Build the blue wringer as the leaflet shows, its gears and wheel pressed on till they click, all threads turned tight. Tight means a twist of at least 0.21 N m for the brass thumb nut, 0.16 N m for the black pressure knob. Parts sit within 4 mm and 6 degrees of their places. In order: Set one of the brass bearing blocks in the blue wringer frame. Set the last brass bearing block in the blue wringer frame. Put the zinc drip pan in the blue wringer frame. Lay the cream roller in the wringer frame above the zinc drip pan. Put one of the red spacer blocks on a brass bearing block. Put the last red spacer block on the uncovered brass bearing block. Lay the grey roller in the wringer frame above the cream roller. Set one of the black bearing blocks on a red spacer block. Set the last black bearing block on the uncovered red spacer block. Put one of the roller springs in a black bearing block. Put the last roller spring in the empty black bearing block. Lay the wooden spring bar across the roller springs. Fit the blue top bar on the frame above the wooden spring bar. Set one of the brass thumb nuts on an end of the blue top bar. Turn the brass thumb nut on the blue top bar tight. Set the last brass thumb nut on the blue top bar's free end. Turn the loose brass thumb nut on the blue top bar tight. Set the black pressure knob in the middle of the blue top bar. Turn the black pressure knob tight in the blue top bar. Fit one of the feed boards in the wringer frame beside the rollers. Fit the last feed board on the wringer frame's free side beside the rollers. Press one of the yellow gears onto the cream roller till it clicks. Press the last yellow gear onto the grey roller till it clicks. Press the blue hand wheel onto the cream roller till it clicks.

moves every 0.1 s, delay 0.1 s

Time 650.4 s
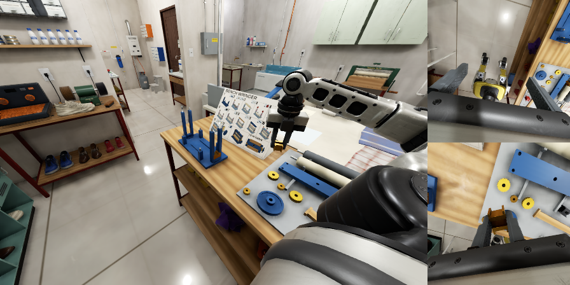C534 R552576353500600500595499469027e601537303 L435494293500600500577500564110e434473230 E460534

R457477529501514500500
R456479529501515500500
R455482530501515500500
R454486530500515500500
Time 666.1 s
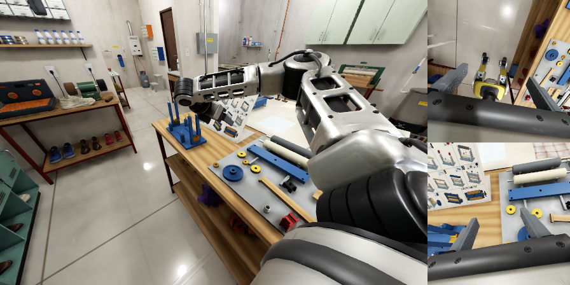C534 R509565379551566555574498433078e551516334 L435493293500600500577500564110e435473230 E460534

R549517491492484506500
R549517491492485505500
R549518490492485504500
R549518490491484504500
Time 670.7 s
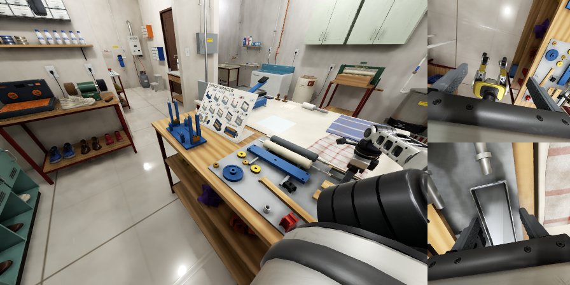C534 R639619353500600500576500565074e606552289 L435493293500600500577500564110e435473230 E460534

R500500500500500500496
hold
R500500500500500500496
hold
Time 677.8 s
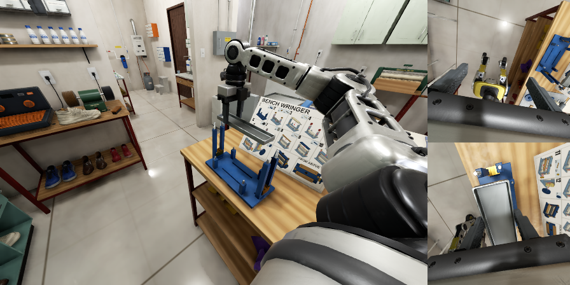C534 R514560371500600500581500559056e570525330 L436493293500600500577500564110e435473230 E460534

hold
hold
hold
R500508499
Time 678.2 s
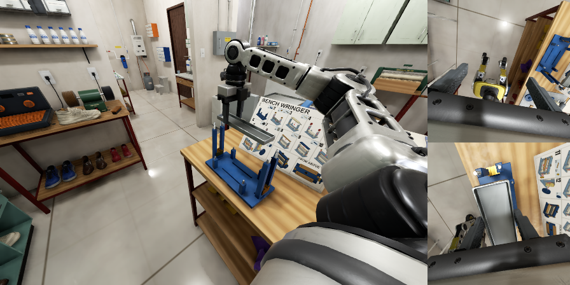C534 R514560371500600500581500559056e570525330 L436493293500600500577500564110e435473230 E460534

R500518499500499500500
R500529499
R500536499
R500539500
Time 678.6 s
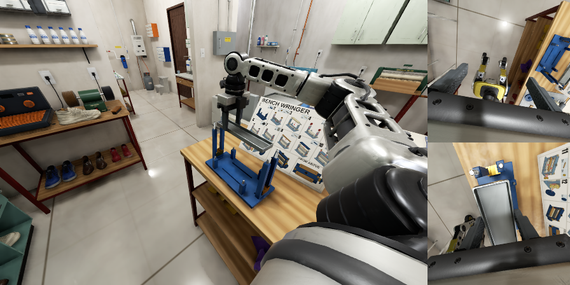C534 R514569371500600500580500560056e571528330 L435493293500600500577500564110e435473230 E460534

R500539500
R501539500
R501540500
R500540500
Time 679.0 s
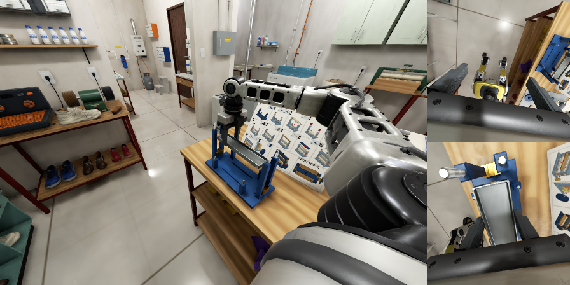C534 R514586371500600500580500560056e573532329 L435493293500600500577500564110e435473230 E460534

R500539500e498507502
R500538500e497505502
R500538499
R500533499
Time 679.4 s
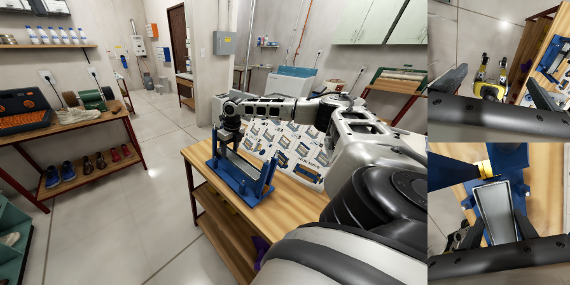C534 R514603371500600500580500560056e573536330 L436494293500600500577500564110e435473230 E460534

R500526500
R500516501
R500510500
R500507500
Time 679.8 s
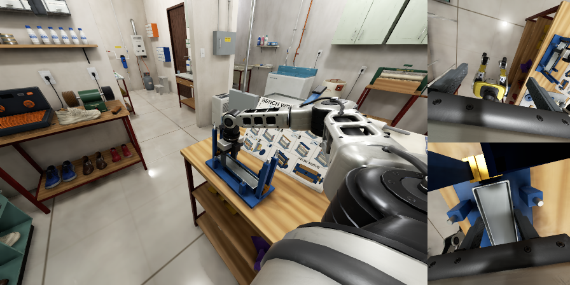C534 R514613371500600500580500560056e571539330 L435494293500600500577500564110e435473230 E460534

R500507500
R500507500
R500506499
R500503499
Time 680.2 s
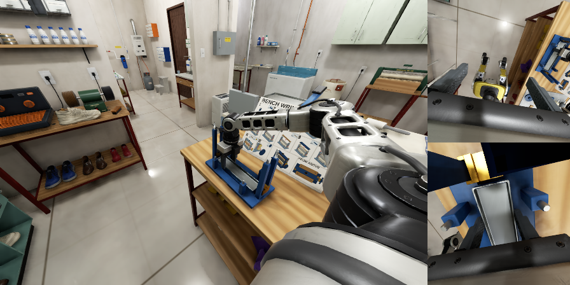C534 R514617371500600500580500560056e570540330 L435494293500600500577500564110e435473230 E460534

R500501500
hold
hold
R500500500500500500516
hold
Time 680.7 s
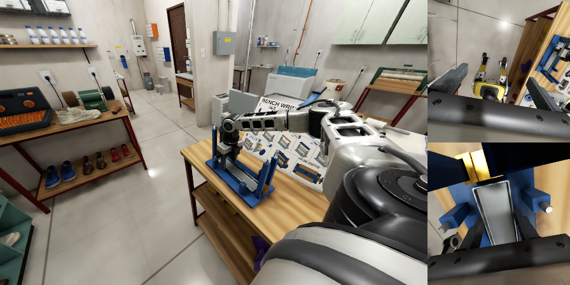C534 R514617371500600500580500560056e570540331 L435494293500600500577500564110e435473230 E460534

hold
hold
R500498500
R500490500
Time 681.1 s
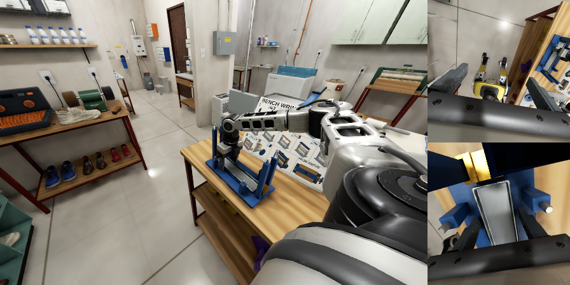C534 R514617371500600500580500560072e570540331 L436494293500600500577500564110e435473230 E460534

R500479500
R500465500
R500453500
R500446499500499500500
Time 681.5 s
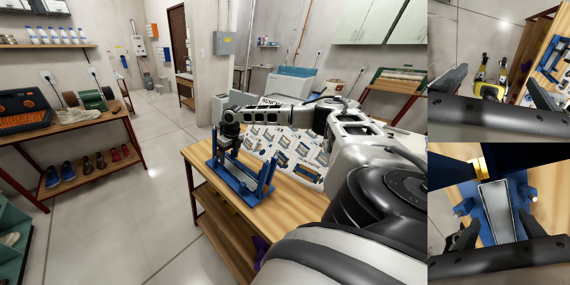C534 R514606371500600500580500560072e572538330 L435494293500600500577500564110e435473230 E460534

R500444500e503484498 Le500501500
R500443500
R501443500499500500496
R504444498
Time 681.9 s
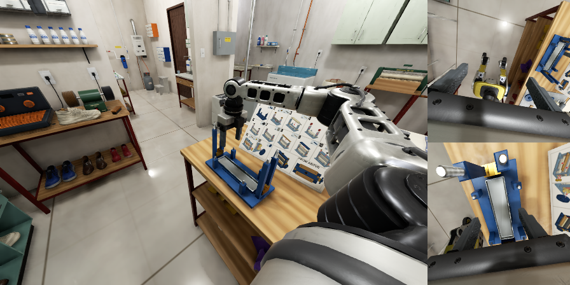C534 R514582371500600500580500561071e573532329 L435493293500600500577500564110e435473230 E460534

R511450494500500499496
R527470487
R543491480500499500496
R551506477
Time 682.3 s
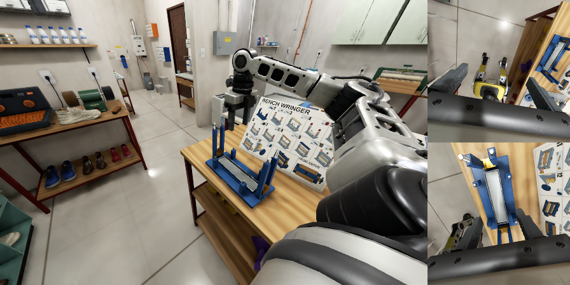C534 R523565367500600500580500561060e577529327 L435493293500600500577500564110e435473230 E460534

R551511476
R550514476
R550514476
R551513476e530519457
